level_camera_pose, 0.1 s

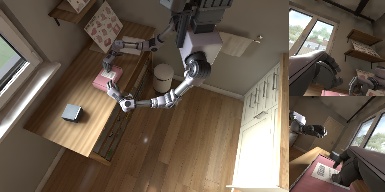R -330 1192 874, -19 80 -57, -45 -59 -67, 5, tips 13 32 124, 22 61 125, 5 43 74, -11 40 66, -27 37 59. L -265 1108 705, -27 21 94, 70 71 4, 15, tips 15 -32 124, 22 -62 126, 5 -62 125, -11 -40 66, -27 -37 59. Base. Camera 1286, -2 88 47, 100 2 0
R417798468481580443455441433005t500500500i500500500m500500500r500500500l500500500 L434777426473521594570571504015t500500500i500500500m500500500r500500500l500500500 B500500500

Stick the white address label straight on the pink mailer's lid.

R424799466482580442455441433014t501491502 Ll499500500
